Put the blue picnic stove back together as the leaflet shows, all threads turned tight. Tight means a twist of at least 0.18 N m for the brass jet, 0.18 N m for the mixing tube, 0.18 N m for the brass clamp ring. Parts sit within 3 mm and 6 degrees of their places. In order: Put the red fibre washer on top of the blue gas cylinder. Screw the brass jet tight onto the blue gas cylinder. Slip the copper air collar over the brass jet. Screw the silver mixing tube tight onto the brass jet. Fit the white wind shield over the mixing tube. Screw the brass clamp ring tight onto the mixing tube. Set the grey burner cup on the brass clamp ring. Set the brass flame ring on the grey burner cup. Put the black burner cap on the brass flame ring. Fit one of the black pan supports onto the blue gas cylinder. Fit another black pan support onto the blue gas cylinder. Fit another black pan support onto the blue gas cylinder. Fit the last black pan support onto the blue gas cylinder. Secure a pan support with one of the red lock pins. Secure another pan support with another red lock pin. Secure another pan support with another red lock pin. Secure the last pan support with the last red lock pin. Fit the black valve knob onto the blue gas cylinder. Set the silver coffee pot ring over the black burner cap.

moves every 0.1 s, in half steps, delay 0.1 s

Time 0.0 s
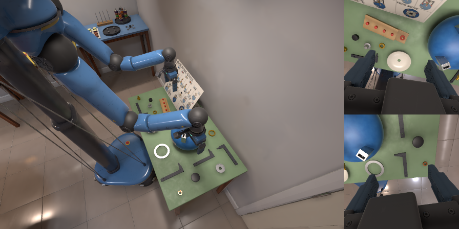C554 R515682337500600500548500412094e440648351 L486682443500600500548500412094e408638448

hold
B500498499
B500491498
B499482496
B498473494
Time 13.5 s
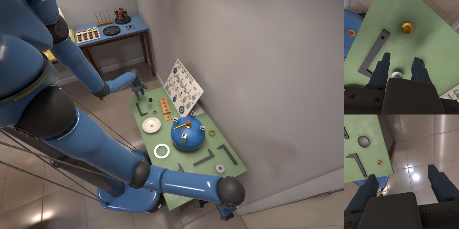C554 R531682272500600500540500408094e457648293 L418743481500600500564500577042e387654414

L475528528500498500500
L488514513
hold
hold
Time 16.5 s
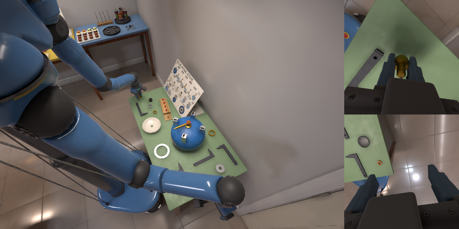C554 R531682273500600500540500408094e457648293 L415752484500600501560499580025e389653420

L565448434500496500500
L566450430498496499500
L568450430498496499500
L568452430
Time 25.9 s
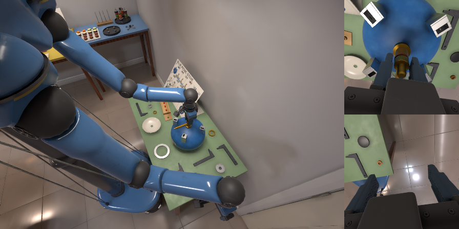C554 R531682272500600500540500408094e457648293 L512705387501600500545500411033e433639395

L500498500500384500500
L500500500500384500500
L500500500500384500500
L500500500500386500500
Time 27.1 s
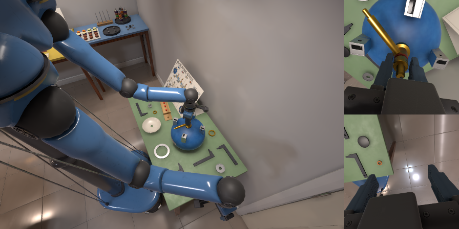C554 R531682272500600500540500408094e457648293 L512705387499600500537500593026e434638395

hold
L500498500500510500500
L500498500500550500500
L500498500500592500500
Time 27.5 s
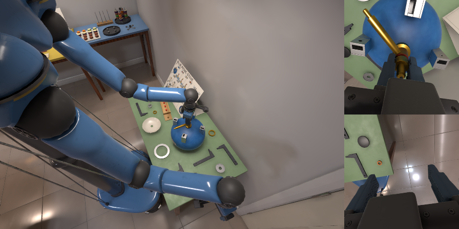C554 R531682272500600500540500408094e457648293 L512705387499600500540500592025e434638395

L500498500500612500500
L500498500500616500500
L500498500500616500500
L500498500500616500500
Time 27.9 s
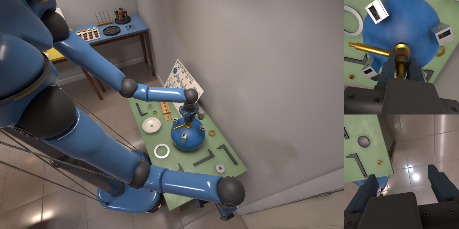C554 R531682272500600500540500408094e457648293 L513706387500600500593500536025e434638395

L500498500500616500500
L500498500500614500500
L498498499500614500500
L498498499500616500500
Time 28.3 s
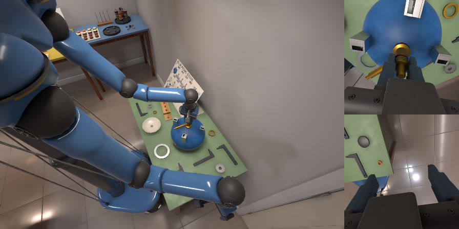C554 R531682272500600500540500408094e457648293 L513706387500600501587500451025e433638395

L498498499500616500500
L498498501498616499500
L498498501500616500500
L498498501500614500500
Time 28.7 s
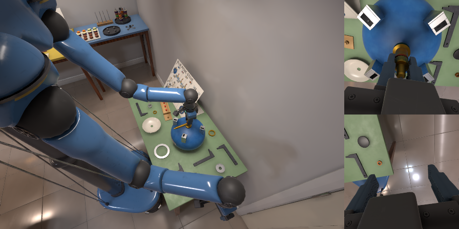C554 R531682272500600500540500408094e457648293 L513706387501600500517500401025e433639395

L498498501500614500500
L498498501500616500500
L498498501500616500500
L498498501500616500500
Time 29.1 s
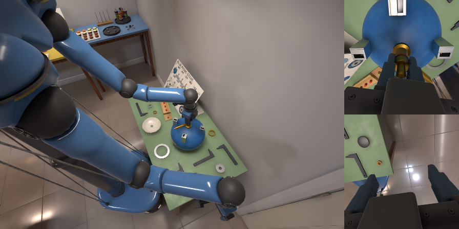C554 R531682272500600500540500408094e457648292 L513706387501600500434500425025e433639395

L498498501500616500500
L499498504500614500500
L499498504500614500500
L499498504500616500500
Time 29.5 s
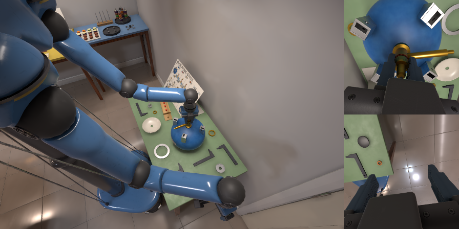C554 R531682272500600500540500408094e457648293 L513706387500600499400500503025e433638395

L499498504500616500500
L499498502500616500500
L499498502500616500500
L499498502500606500500
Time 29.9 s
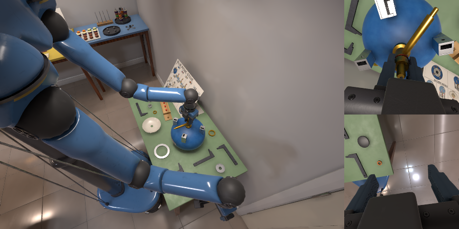C554 R531682272500600500540500408094e457648293 L512706387500600500439500580025e433638395

L499498502500566500500
hold
L499498502500504500500
hold
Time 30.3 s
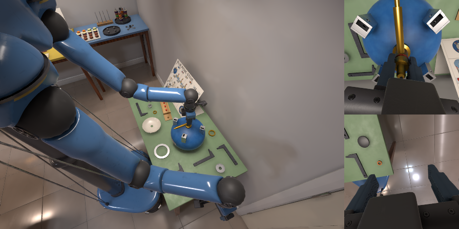C554 R531682272500600500540500408094e457648293 L512706387499600500486500599025e434638395

hold
L499498502500500500510
L499498502500500500508
hold
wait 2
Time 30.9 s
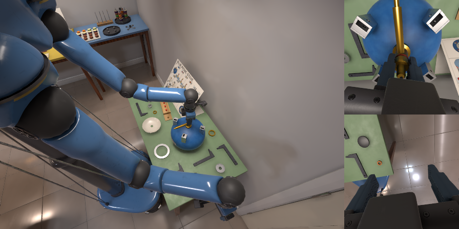C554 R531682272500600500540500408094e457648293 L512706387499600500487500599029e434638395

L500500500
L500500500500490500500
L500500500500450500500
L498500499500408500500
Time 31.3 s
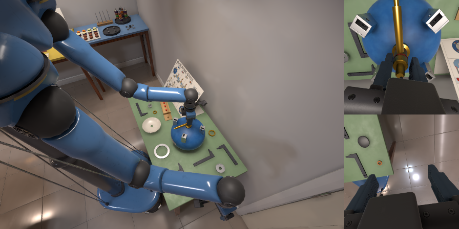C554 R531682273500600500540500408094e457648293 L513706387500600500484500599033e434638395

L498500499500388500500
L500500500500384500500
L500498500500384500500
L500498500500386500500
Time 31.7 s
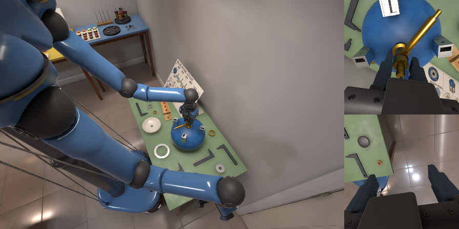C554 R531682272500600500540500408094e457648293 L512706387500600499419500558033e433638395

L500500500500386500500
L500500500500384500500
L498500499500384500500
L498500499500386500500
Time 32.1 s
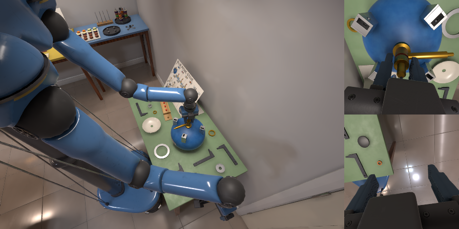C554 R531682272500600500540500408094e457648293 L513706387500600499403500474033e433639396

L500498500500384500500
L500498500500384500500
L500500500500386500500
L500500500500386500500
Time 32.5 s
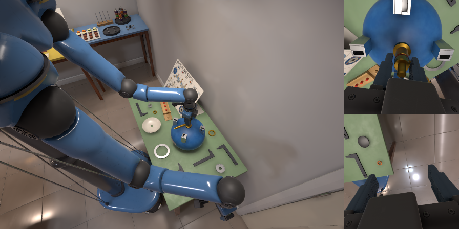C554 R531682272500600500540500408094e457648293 L512706387501600500459500409033e433639395

L500498500500384500500
L500500500500384500500
L500500500500384500500
L500498500500384500500
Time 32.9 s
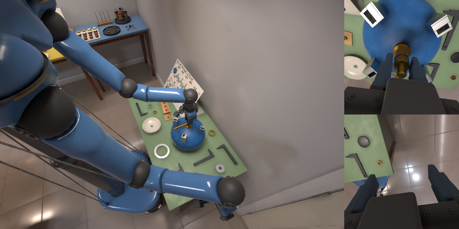C554 R531682272500600500540500408094e457648293 L513706387500600501545500411033e433639395

L498498499500386500500
L498500499500386500500
L500500500500384500500
L500500500500384500500
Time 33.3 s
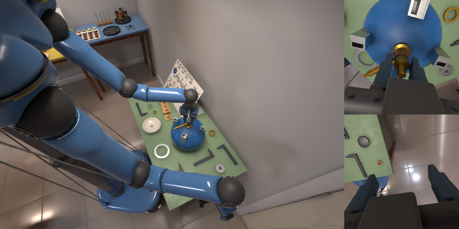C554 R531682272500600500540500408094e457648293 L512706387500600501598500478033e433638395

L500500500500384500500
L500498500501384498500
L500498500501384498500
L498500499500394500481
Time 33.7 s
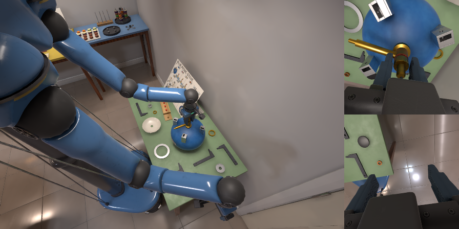C554 R531682272500600500540500408094e457648293 L513706387500600501578500562033e434638395

L499500502500434500500
hold
hold
L498500499500500500500
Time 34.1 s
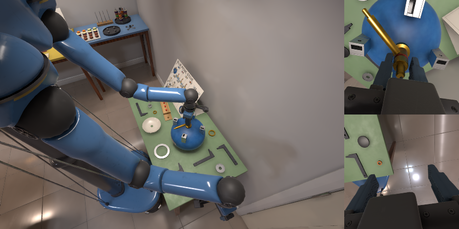C554 R531682272500600500540500408094e457648293 L513706387500600500538500593028e434638395

hold
L500500500500508500500
L500500500500550500500
L500500500500594500500
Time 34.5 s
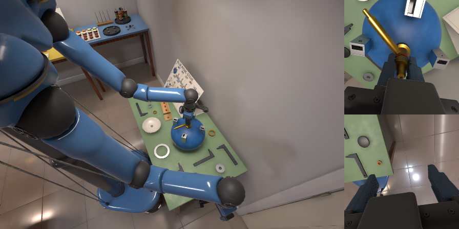C554 R531682272500600500540500408094e457648293 L512706387500600500540500592025e434638395

L500500500500612500500
L500500500500614500500
L500500500500614500500
L500500500500616500500
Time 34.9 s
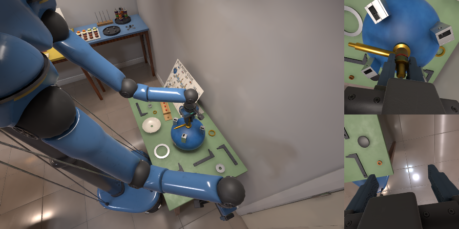C554 R531682272500600500540500408094e457648293 L513706387500600501593500536025e434638395

L500498500500616500500
L500498500500616500500
L498498499500616500500
L498498499500616500500
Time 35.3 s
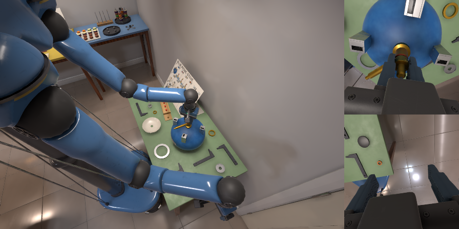C554 R531682272500600500540500408094e457648293 L513706387500600501587500451025e433638395

L498498501500614500500
L498498501500614500500
L498498501500616500500
L498498501500616500500
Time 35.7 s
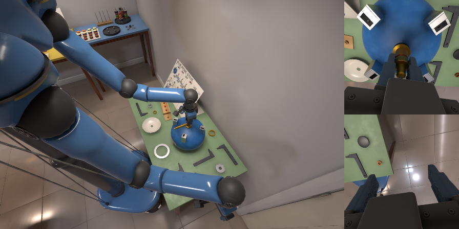C554 R531682272500600500540500408094e457648293 L513706387501600500517500402025e433639395

L498498501500616500500
L498498501500616500500
L498498501500614500500
L498498501500614500500
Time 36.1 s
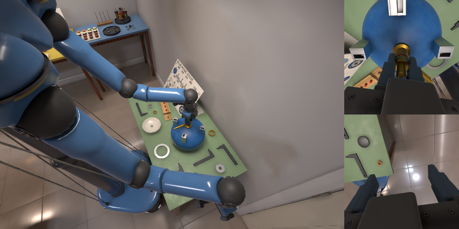C554 R531682272500600500540500408094e457648292 L513706387501600500434500425025e433639395

L498498501500616500500
L499498502500616500500
L499498502500616500500
L499498504500616500500
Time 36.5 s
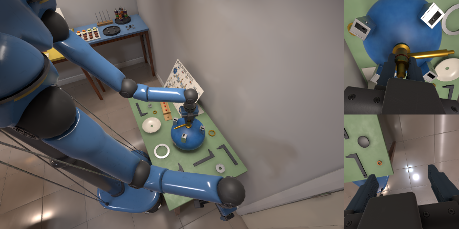C554 R531682272500600500540500408094e457648293 L513706387500600499400500503025e433638395

L499498502500614500500
L499498502500614500500
L499498502500616500500
L499496502500608500500
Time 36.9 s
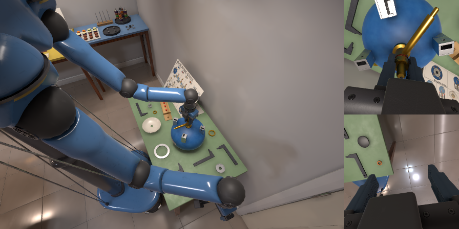C554 R531682272500600500540500408094e457648293 L512706387500600500439500579025e434638395

L499496502500566500500
L499496502500522500500
hold
L499496502500500500500
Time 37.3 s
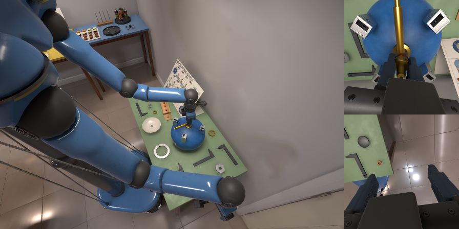C554 R531682272500600500540500408094e457648293 L512706387499600500487500599025e434638395

hold
L499496502500500500510
L499496502500498500508
hold
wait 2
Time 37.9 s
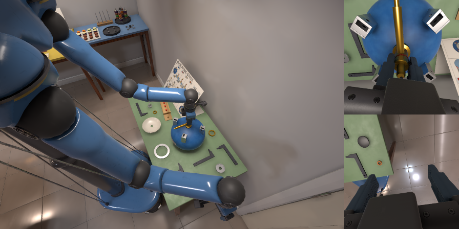C554 R531682272500600500540500408094e457648293 L513706387499600500487500599034e434638395

L500500500500500500500
L500500500500492500500
L500500500500452500500
L500500500500410500500
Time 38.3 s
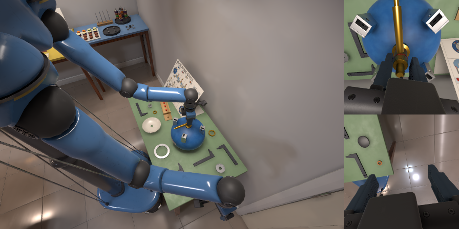C554 R531682273500600500540500408094e457648293 L512706387500600500484500599033e434638395

L498500499500392500500
L498500499500388500500
L500500500500386500500
L500498500500386500500
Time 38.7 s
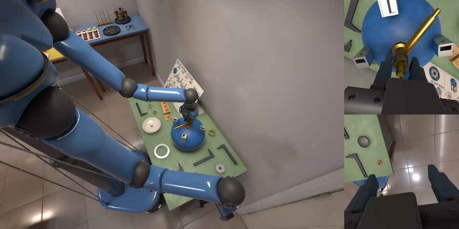C554 R531682272500600500540500408094e457648293 L512706387500600499420500560033e433638395

L500498500500388500500
L498500499500388500500
L498500499500388500500
L500500500500388500500
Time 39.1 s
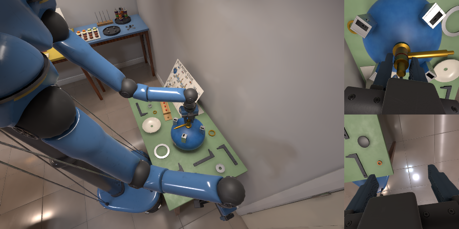C554 R531682272500600500540500408094e457648293 L512706387500600499402500478033e433639396

L500500500500386500500
L500498500500386500500
L500498500500388500500
L500500500500388500500
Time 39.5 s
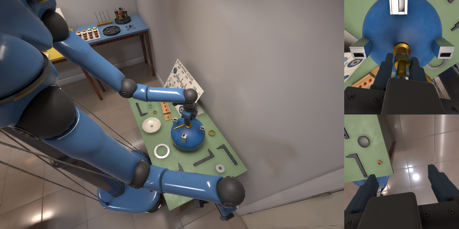C554 R531682272500600500540500408094e457648293 L512706387501600500454500411033e433639395

L500500500500388500500
L500498500500396500481
L500498500500436500500
L500500500500478500500
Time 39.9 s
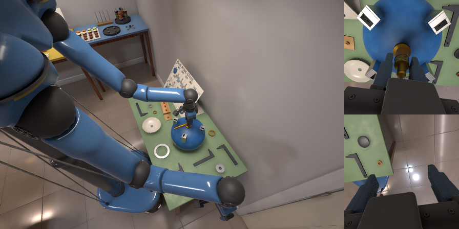C554 R531682272500600500540500408094e457648293 L513706387501600501535500406033e433639395

L498500499500496500500
L498500501500508500500
L498500501500550500500
L498500501500594500500
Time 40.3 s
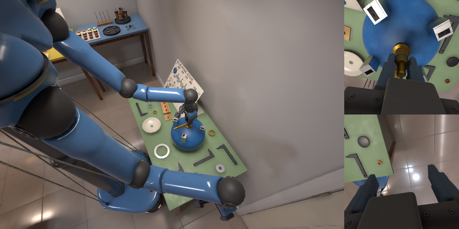C554 R531682272500600500540500408094e457648293 L513706387501600501542500409025e433639395

L498500501500612500500
L498500501500614500500
L498500501500616500500
L498500501499616502500
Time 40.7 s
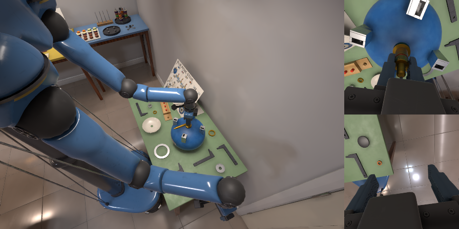C554 R531682272500600500540500408094e457648293 L513706387501600500465500406025e433639395

L498500501499616502500
L498500501500616500500
L499500502500616500500
L499500502500616500500
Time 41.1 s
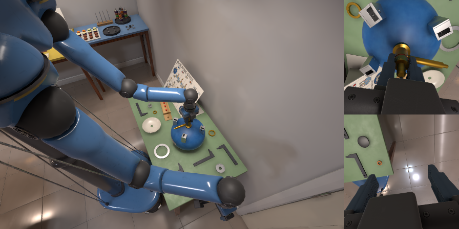C554 R531682272500600500540500408094e457648293 L513706387500600500405500468026e433639395

L499500502500618500500
L499500498500610500500
L497500497500570500500
hold
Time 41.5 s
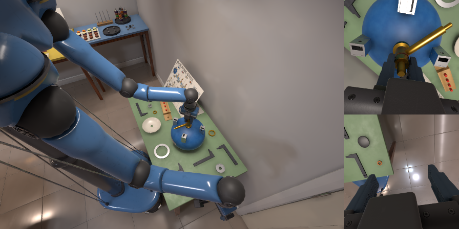C554 R531682273500600500540500408094e457648293 L513706387500600500414500550026e434638395

hold
hold
L498500499500544500500
L498500499500582500500
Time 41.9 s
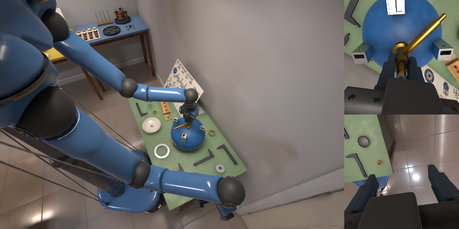C554 R531682272500600500540500408094e457648293 L513706387500600500419500559025e433638395

L498500499499560502500
L498500501500522500500
L498500501500506500500
hold
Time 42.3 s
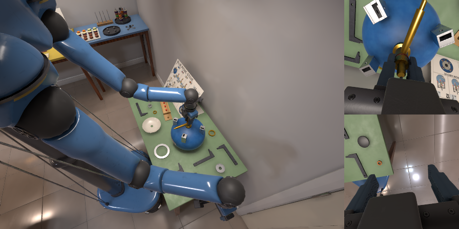C554 R531682272500600500540500408094e457648293 L513706387500600500448500585025e434638395

L498500501500502500510
L498500501500502500508
hold
hold
hold
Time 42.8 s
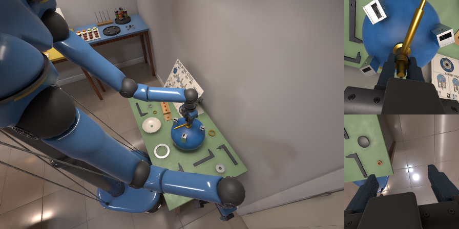C554 R531682272500600500540500408094e457648293 L513706387500600500449500586025e434638395

L500498500500500500500
R498502501 L502494501
R492516506 L500480500
R482536511 L500464500
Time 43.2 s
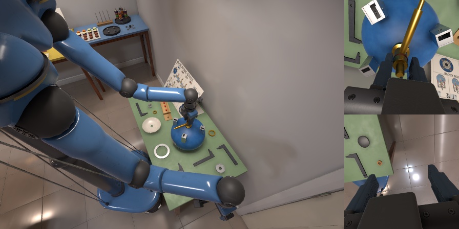C554 R531682273500600500540500408094e457648293 L512705387499600500449500586033e434638395

R469560522 L500452500
R458578529499500498460 L498448501500498500500
R453586532499500498460 L484458506501492498500
R451588532499500498460 L467472513501482496500
